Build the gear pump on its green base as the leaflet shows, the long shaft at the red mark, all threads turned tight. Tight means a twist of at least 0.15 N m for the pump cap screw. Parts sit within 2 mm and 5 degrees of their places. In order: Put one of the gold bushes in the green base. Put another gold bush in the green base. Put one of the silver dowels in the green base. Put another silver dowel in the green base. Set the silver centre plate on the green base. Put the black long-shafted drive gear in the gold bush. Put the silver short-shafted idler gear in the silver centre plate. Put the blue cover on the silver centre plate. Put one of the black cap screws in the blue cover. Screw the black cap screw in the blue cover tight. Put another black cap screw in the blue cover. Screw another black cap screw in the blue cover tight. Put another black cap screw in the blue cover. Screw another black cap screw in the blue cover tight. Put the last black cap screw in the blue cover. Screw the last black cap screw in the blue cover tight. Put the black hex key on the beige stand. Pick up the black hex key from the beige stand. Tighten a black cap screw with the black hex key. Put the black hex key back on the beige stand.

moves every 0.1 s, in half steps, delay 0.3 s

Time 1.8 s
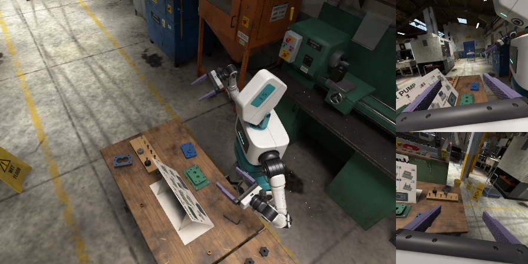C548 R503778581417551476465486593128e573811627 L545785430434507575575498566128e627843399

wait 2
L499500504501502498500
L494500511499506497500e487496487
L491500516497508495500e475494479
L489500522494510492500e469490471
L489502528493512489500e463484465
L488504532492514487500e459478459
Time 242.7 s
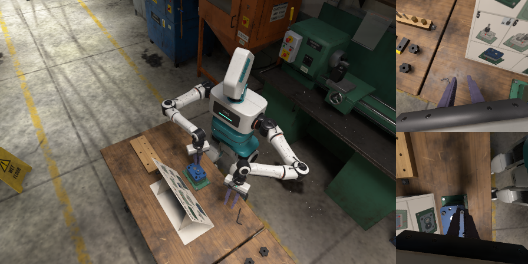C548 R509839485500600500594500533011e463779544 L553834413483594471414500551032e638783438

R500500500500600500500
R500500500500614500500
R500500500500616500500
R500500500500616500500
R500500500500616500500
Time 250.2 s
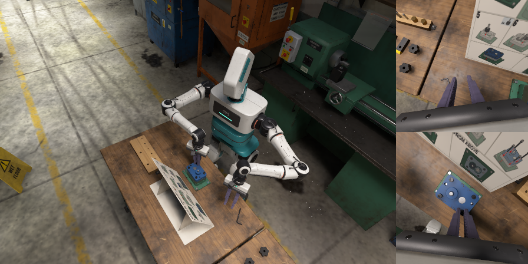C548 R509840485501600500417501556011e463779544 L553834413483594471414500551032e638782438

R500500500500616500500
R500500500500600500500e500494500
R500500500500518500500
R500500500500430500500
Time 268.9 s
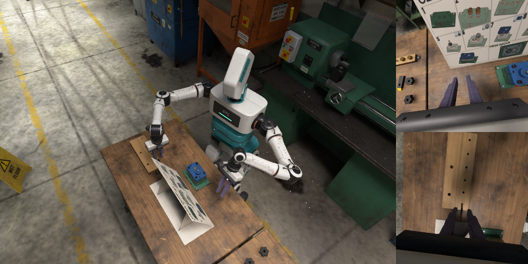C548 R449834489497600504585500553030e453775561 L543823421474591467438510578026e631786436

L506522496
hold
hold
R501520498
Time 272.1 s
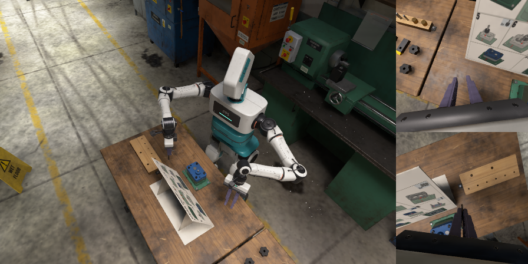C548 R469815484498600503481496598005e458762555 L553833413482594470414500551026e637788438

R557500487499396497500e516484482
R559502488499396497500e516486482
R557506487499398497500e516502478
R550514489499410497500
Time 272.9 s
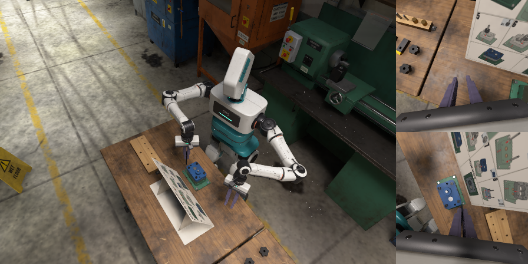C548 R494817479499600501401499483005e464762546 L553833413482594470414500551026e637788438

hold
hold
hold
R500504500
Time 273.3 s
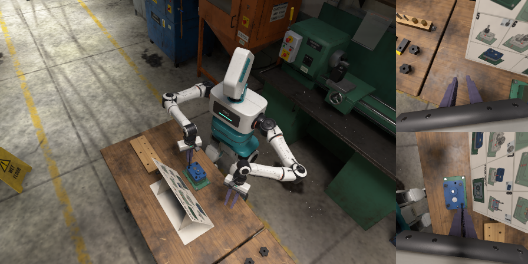C548 R497822478500600500406500465005e464766545 L553833413482594470414500551026e637788438

R500508500
R500510500
R500510500
R500506500500498500500
hold
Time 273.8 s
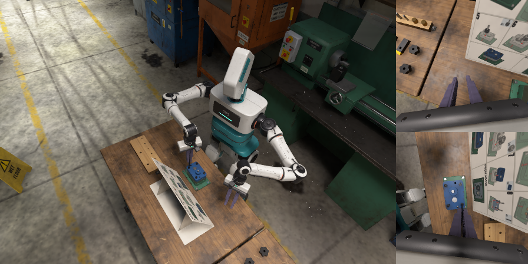C548 R497823478499600500406500465005e464766545 L553833413482594470414500551026e637788438

hold
R500500500500526500500
R502500501500550500500
R502500501500552500500
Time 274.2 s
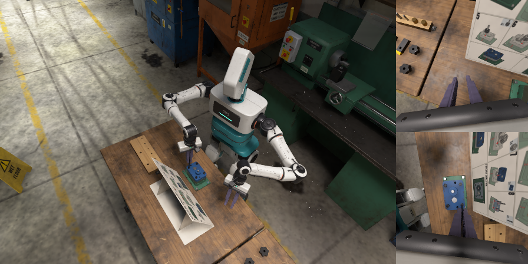C548 R497824478499600500407500464005e464767545 L553833413482594470414500551026e637788438

R502500501499548502500
R502500501499542502500
R502500501499534502500
R500500500499522502500
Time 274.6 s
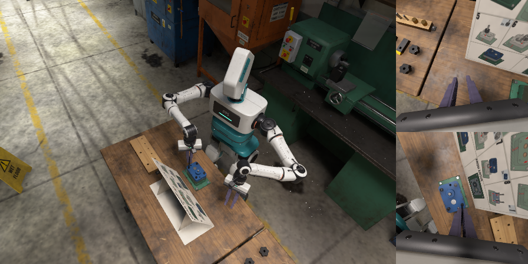C548 R497824478500600501400500491006e464766545 L553833413482594470414500551026e637788438

hold
hold
R500500500499488502500
R500500500499474502500
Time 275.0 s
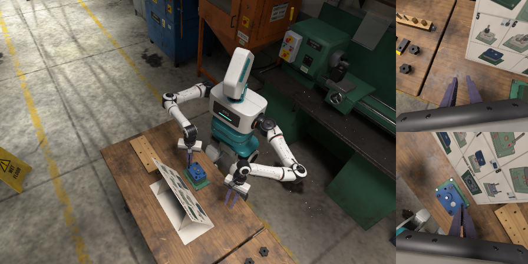C548 R497824478500600501401500515007e464766545 L553833413482594470414500551026e637788438

R499500502499474502500
R500496500502476501500
R505474497503482499500
R519450494500484500500
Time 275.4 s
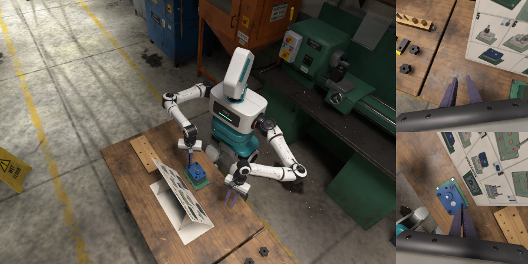C548 R497824478500600500400500505006e464766545 L553833413482594470414500551026e637788438

R550446481500466500500
R578458468500446500500
R585484465500442500500
R575508470500450500500
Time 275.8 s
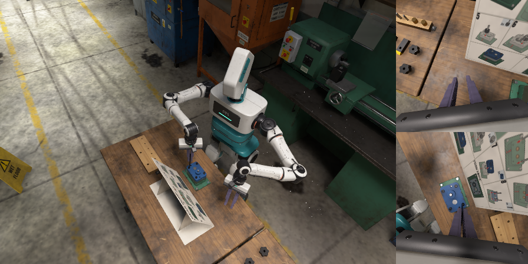C548 R499818477500600501401500490005e466763543 L553833413482594470414500551026e637788438

R551522479500466500500
R527532488498480499500
R512536495499490497500
R504532499
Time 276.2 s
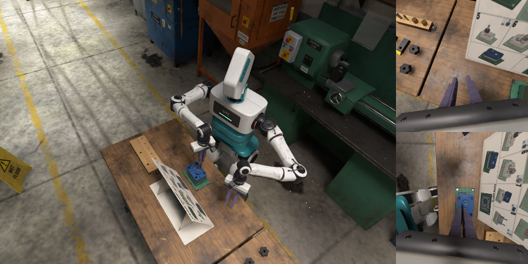C548 R516814471499600502413500451005e479761533 L553833413482594470414500551026e637788438

R500518500500500500500
hold
hold
R501502498
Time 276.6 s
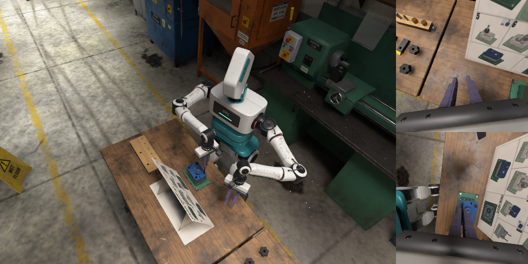C548 R520821469500600501418500443005e480765531 L553833413482594470414500551026e637788438

R501506498
R500510500
R500508500
R500504500
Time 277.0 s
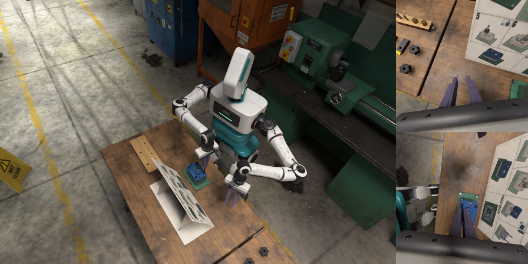C548 R520822469499600501418500443005e480765531 L553833413482594470414500551026e637788438

hold
hold
R500500500500526500500
R502500501500550500500
R502500501500554500500
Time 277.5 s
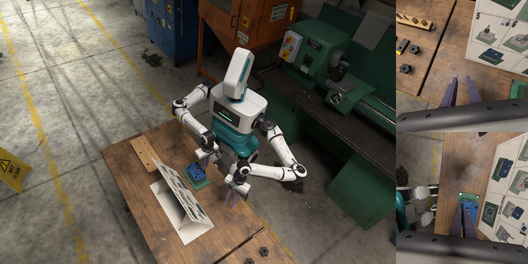C548 R520824469499600501418500443005e480766530 L553833413482594470414500551026e637788438

R502500501500550500500
R500500500497544501500
R500500500497536501500
R500500500499522502500
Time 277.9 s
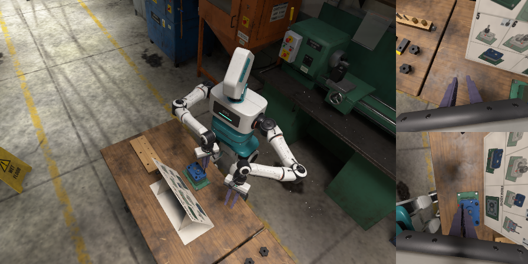C548 R520824469500600502405500468006e480765530 L553833413482594470414500551026e637788438

hold
hold
R500500500499484502500
R500500500499466502500
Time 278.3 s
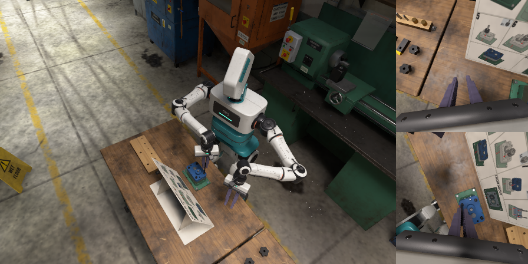C548 R520824469500600501400500492007e480765531 L553833413482594470414500551026e637788438

R500500500499466502500
R500500500500472500500
R500500500500482500500
R498494499
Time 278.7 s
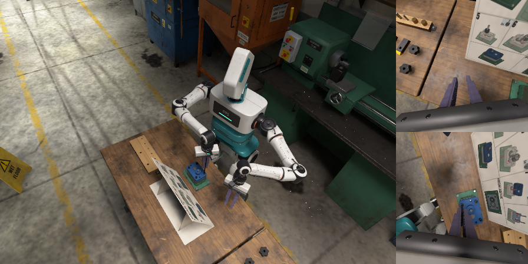C548 R520824469500600501402500479006e480765531 L553833413482594470414500551026e637788438

R495470496500502500500
R484446491500508500500
R462448475500518500500
R442466460500528500500
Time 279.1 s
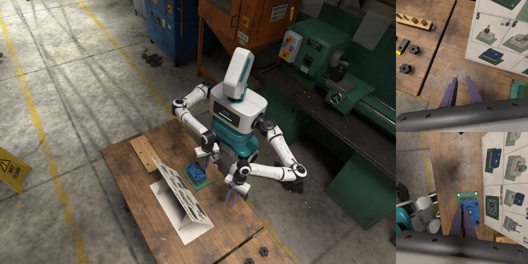C548 R520823469499600501406500465005e480765531 L553833413482594470414500551026e637788438

R450502467498524499500
R473530481498514499500
R488540492
R495536496499502502500
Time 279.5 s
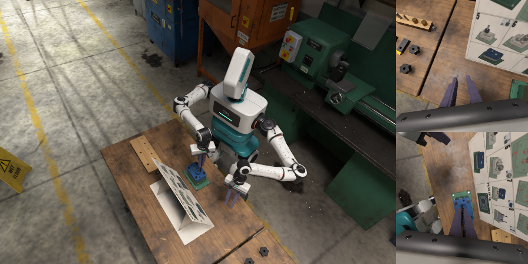C548 R512813464500600501402500478005e482760530 L553833413482594470414500551026e637788438

R498520499
hold
hold
R502506501
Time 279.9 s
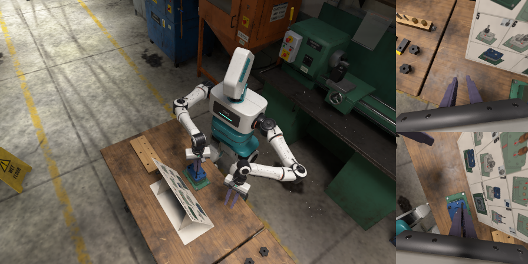C548 R508821461500600501401500485005e481764530 L553833413482594470414500551026e637788438

R502510501
R500510500
R500508500
R500506500
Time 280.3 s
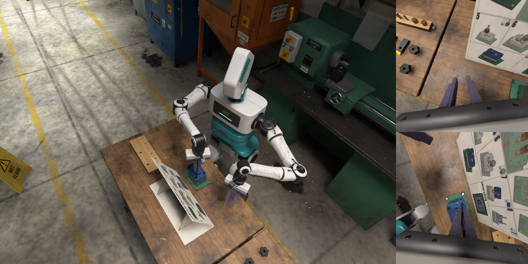C548 R508822461500600500401500485005e481765530 L553833413482594470414500551026e637788438

R500502500501500498500
hold
hold
R502500501500514500500
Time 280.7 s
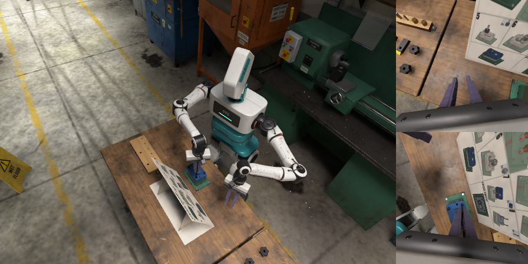C548 R508824461500600500401500485005e481766530 L553833413482594470414500551026e637788438

R502500501500530500500
R502500501500534500500
R503500499501536498500
R503500499500538500500
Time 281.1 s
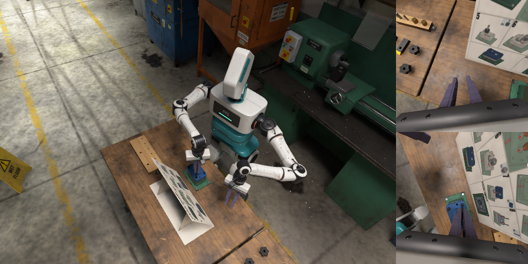C548 R508824461500600500401500489005e481766530 L553833413482594470414500551026e637788438

R502500501500536500500
R500500500500534500500
R500500500500530500500
R501500498499518502500
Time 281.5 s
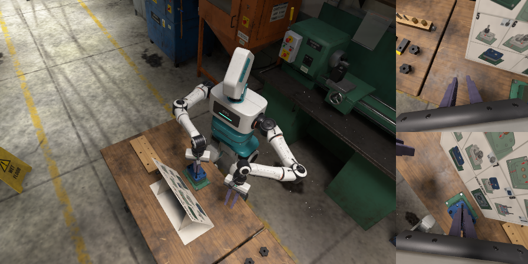C548 R509824461501600501401501516006e481765530 L553833413482594470414500551026e637788438

hold
hold
R500500500499488502500
R500500500499472502500
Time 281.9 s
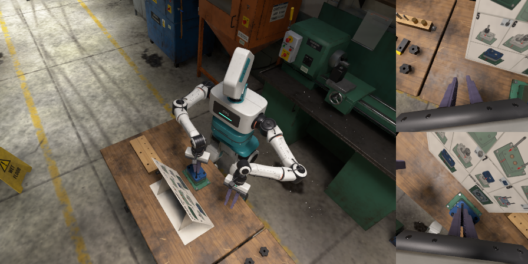C548 R509824461501600500406501534007e481765530 L553833413482594470414500551026e637788438

R500500500500470500500
R500500500500476500500
R500500500500486500500
R500494500
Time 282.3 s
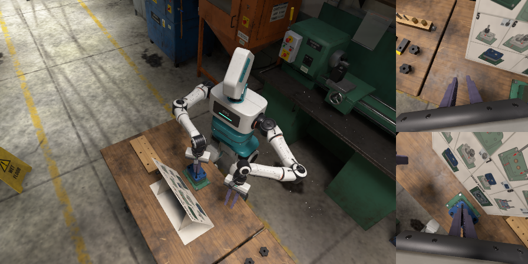C548 R509824461501600500403501523006e481765530 L553833413482594470414500551026e637788438

R501474504
R500452513
R501448542500502500500
R502458572500504500500
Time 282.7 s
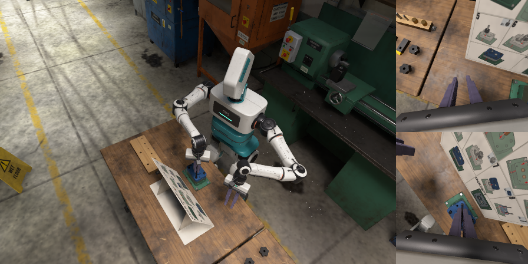C548 R509823461500600500401500512005e481765530 L553833413482594470414500551026e637788438

R501484589501506498500
R501510587
R501526568503504499500
R503532543
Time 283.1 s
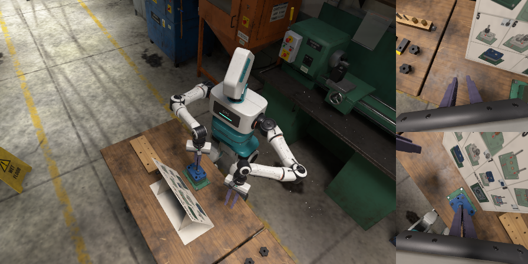C548 R509813470500600499401500513005e475760536 L553833413482594470414500551026e637788438

R501532523
R501530511
R501518503
R500506500
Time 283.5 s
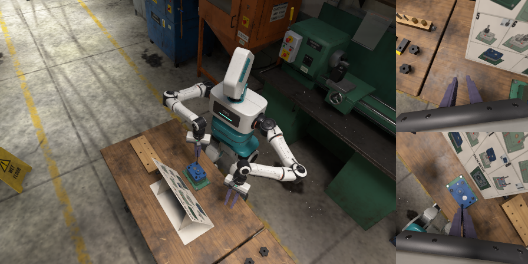C548 R509817485501600499401501516005e465762545 L553833413482594470414500551026e637788438

R500500500
hold
R500500500
R500504500
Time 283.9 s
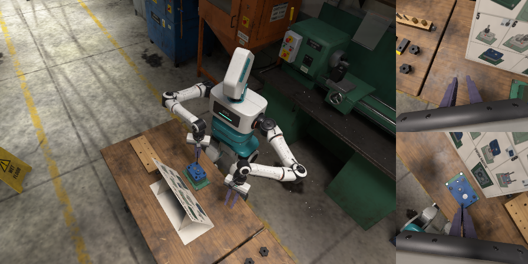C548 R509822486501600500401501516005e464764545 L553833413482594470414500551026e637788438

R499508502
R499510502
R500510500
hold
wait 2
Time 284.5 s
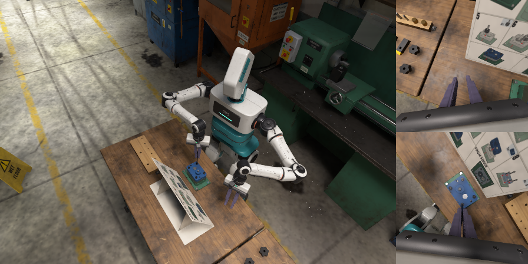C548 R509823486501600500401501516005e464765546 L553833413482594470414500551026e637788438

R500500500502518501500
R500500500502536501500
R502500501500542500500
R502500501500540500500
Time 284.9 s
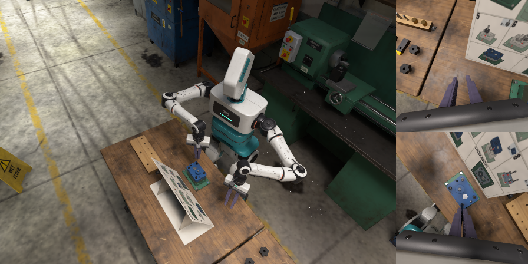C548 R509824486501600500402501518005e464765546 L553833413482594470414500551026e637788438

R502500501500536500500
R500500500500532500500
R500500500500520500500
hold
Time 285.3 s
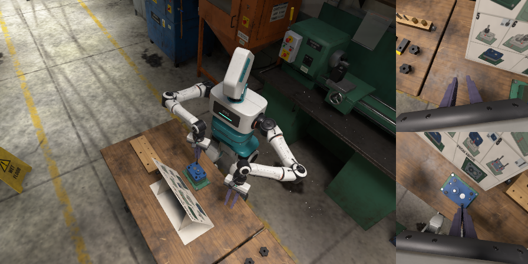C548 R509824486501600500412501547005e464764546 L553833413482594470414500551026e637788438

hold
R500500500502512501500
R500500500500526500500
R500500500500528500500
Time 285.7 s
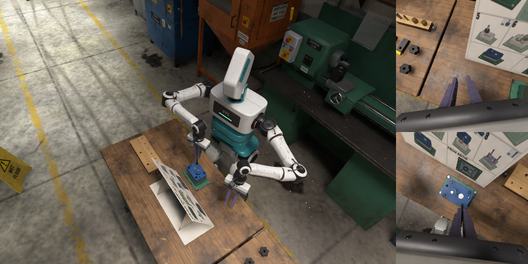C548 R510824486501600500418501558005e464764546 L553833413482594470414500551026e637788438

R500500500500522500500
R500500500502512501500
hold
R500500500500502500500
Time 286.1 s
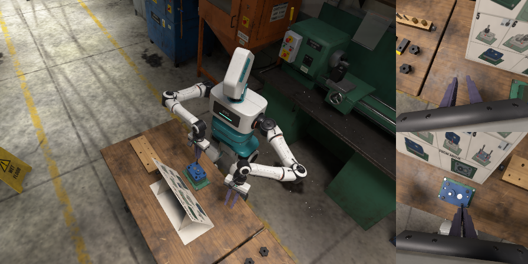C548 R510824486501600500429501571005e464763546 L553833413482594470414500551026e637788438

hold
R500500500500502500500
R502500501499514502500
R502500501499526502500
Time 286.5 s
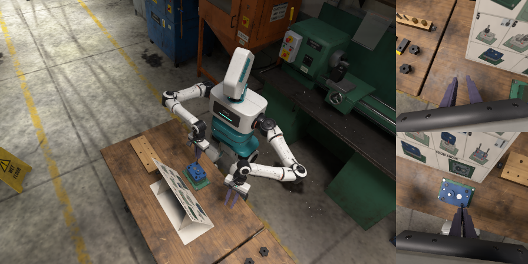C548 R510824486501600500432501573005e464763546 L553833413482594470414500551026e637788438

R500500500500528500500
R500500500500524500500
R500500500500514500500
hold
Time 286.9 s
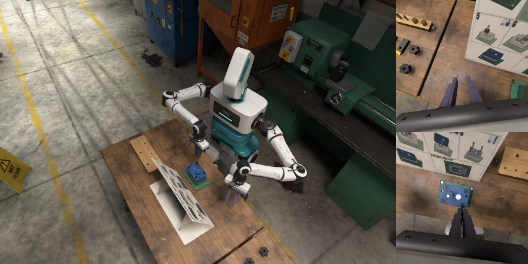C548 R510824486500600500442501581005e464763546 L553833413482594470414500551026e637788438

hold
R502500501501516503500
R502500501501528503500
R500500500500530500500
